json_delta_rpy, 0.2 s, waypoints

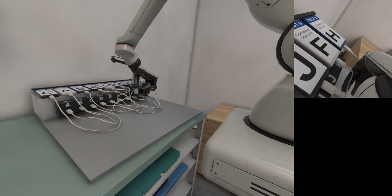R 638 -157 45, -2 -5 -100, -1 -100 5, 5, tips 25 47 155, 25 85 157, 9 61 105, -14 57 94, -30 55 84. Base. Camera 123 427 254, 62 -74 -27, -76 -65 5

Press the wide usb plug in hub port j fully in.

{"arm": {"position": {"x": -7.9, "y": -0.3, "z": 14.2}, "rotation": {"roll": 0.3, "pitch": -0.1, "yaw": -0.2}, "grip": 0.03, "thumb": {"thumb_x": 0.0, "thumb_y": 1.2, "thumb_z": 0.0}, "index": {"index_x": -0.1, "index_y": -0.8, "index_z": -0.2}, "middle": {"middle_x": -0.1, "middle_y": 0.2, "middle_z": 0.3}, "ring": {"ring_x": -0.2, "ring_y": 1.0, "ring_z": -1.2}, "little": {"little_x": 0.2, "little_y": -0.5, "little_z": 0.4}}, "base": {"forward": 0.0, "left": -0.3, "turn_left": 0.0}}
